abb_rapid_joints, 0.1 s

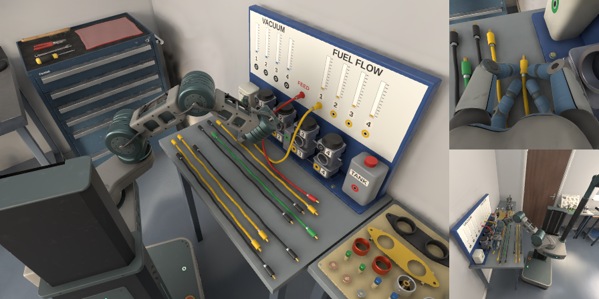R joints 55 50 53 84 -64 41 69, 290 -546 23, 72 6 -70, -43 -75 -51, 21, tips 0 -22 158, 21 0 157, 0 18 155, -18 0 155. Torso joints 549. Base. Camera -591 -282 800, 70 -14 -70, -26 -96 -7
MoveAbsJ [55.4,50.4,53.1,83.9,-63.5,41.5,69.1], vmax, fine, tool0;
g_MoveTo 21.3;
Set_thumb [0.0,-22.2,157.6];
Set_index [21.0,0.0,157.4];
Set_middle [0.0,18.1,155.3];
Set_ring [-18.1,0.0,155.3];
Set_torso [549.0];
Set_base [0.0,0.0,0.0];

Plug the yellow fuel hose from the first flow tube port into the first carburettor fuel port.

MoveAbsJ [55.4,50.3,53.4,83.8,-63.3,41.5,69.1], vmax, fine, tool0;
g_MoveTo 32.9;
Set_thumb [0.0,-23.6,157.8];
Set_index [23.2,0.0,157.7];
Set_middle [0.0,28.7,158.8];
Set_ring [-28.6,0.0,158.8];
